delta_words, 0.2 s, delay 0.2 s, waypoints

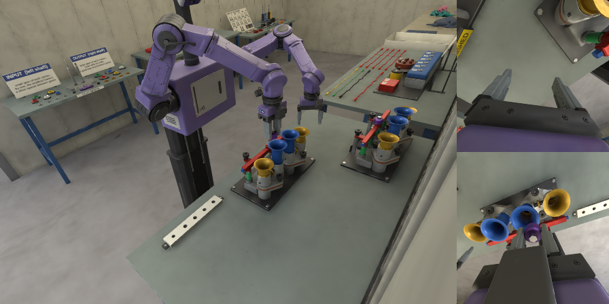R 111 518 805, 0 100 -1, -79 -1 -62, 34. L 322 641 1074, 1 100 0, -99 0 12, 84. Base. Camera 781, -6 59 81, 100 10 0

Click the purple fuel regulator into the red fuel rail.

R left 7 down 72 away 83 tipaway 1 close 34 L up 1 near 1 tipaway 0 B500500500
